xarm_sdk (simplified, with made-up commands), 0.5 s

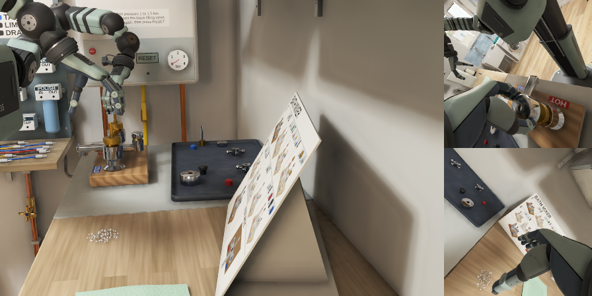R 402 -209 248, 0 0 -100, 100 0 0, 81, tips 13 -10 103, 18 89 104, 3 90 105, -11 90 102. L 334 262 171, 1 0 -100, 27 96 0, 47, tips 13 -10 105, 20 -70 105, 5 -70 105, -9 -35 47. Base. Camera 663 -1212 433, -1 97 -26, 100 0 -2
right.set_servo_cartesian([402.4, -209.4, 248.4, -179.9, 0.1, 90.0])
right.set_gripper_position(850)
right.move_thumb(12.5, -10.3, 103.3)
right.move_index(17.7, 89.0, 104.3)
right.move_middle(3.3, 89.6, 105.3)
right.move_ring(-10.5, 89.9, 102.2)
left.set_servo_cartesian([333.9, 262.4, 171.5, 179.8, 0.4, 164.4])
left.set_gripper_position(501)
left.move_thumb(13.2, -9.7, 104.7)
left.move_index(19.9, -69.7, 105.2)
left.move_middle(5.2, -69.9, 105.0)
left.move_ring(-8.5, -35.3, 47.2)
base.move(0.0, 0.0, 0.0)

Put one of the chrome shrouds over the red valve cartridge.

right.set_servo_cartesian([402.5, -209.1, 248.4, -180.0, 0.0, 90.0])
left.set_servo_cartesian([333.5, 262.3, 143.9, 179.9, 0.3, 164.4])
left.set_gripper_position(347)
left.move_thumb(14.1, -26.2, 102.7)
left.move_index(19.0, -62.4, 104.6)
left.move_middle(5.2, -61.4, 103.4)
left.move_ring(-8.5, -35.4, 47.1)
base.move(-0.1, 0.0, 0.0)
